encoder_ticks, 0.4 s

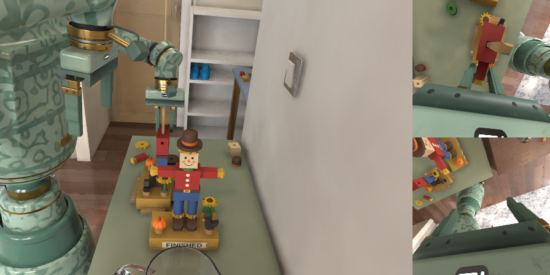R joints 125 57 -94 121 -107 126 -159, 361 -243 394, -9 0 -100, 0 -100 0, 110. L joints 69 35 -68 117 113 -120 -144, 411 104 201, 3 -13 -99, -99 -17 0, 30. Torso joints 340. Base. Camera 604 -717 635, -7 88 -48, 99 12 8
3465,2699,977,3424,835,3476,244,110,2833,2441,1279,3380,3335,684,415,30,340,0,0,2048

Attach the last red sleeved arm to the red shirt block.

3465,2699,977,3424,835,3476,244,110,2907,2459,1275,3401,3423,666,451,30,340,0,0,2048
